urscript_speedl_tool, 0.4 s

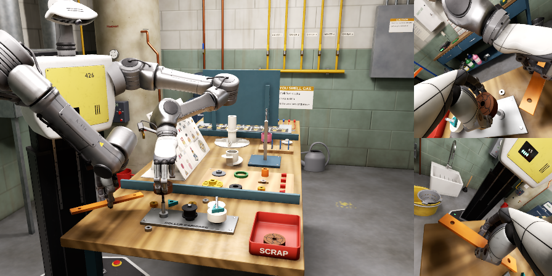R -306 471 1009, 0 100 0, -53 0 85, 23, tips 15 30 134, 26 69 135, 7 70 136, -11 47 60. L -140 429 1031, 0 100 0, -6 0 100, 48, tips 13 -19 134, 26 -84 136, 7 -83 135, -12 -47 60. Base. Camera 1324, 0 26 96, 100 1 0

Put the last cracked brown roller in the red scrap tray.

speedl(in_tool([0.000, 0.000, 0.000, 0.00, 0.00, 0.00]), a=5) # right
rq_move(235) # right
set_thumb([-0.002, 0.000, 0.000]) # right
set_index([0.000, 0.000, 0.000]) # right
set_middle([0.000, 0.000, 0.000]) # right
set_ring([0.000, 0.000, 0.000]) # right
speedl(in_tool([-0.104, -0.036, -0.054, -0.02, 0.00, -0.22]), a=5) # left
rq_move(173) # left
set_thumb([0.000, 0.000, 0.000]) # left
set_index([0.000, 0.000, 0.000]) # left
set_middle([0.000, 0.000, 0.000]) # left
set_ring([0.000, 0.000, 0.000]) # left
set_base([0.000, 0.000, 0.000])
